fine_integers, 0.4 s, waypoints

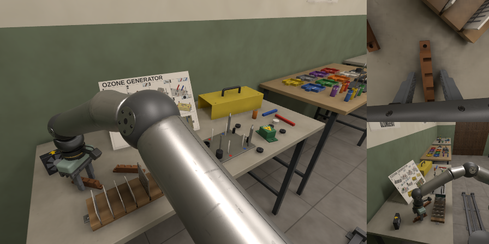R 695 173 18, -1 0 -100, -69 73 0, 41. Base. Camera 136 123 511, 73 -46 -51, -53 -84 -1
69499,17343,1795,11607,-29124,-10,4100,0,0,0

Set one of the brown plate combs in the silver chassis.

69498,17351,1782,11612,-29128,-19,0,0,0,0
